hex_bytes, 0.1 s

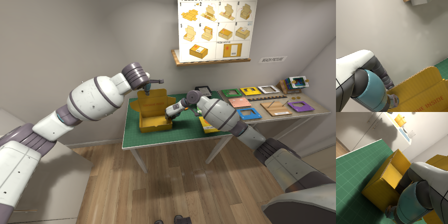R 15 648 508, -17 96 21, -97 -12 -22, 0, tips 22 46 152, 25 70 154, 9 55 78. L -126 434 549, -2 98 19, 15 19 -97, 0, tips 22 -45 153, 25 -70 155, 8 -54 93. Base. Head -9 49. Camera 686, 0 75 66, 100 0 0

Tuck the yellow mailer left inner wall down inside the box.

800800800800800800FFF8008008008008008008008008008017F08138DA7F4803FFF8017F480080080D801800800800800800800800800
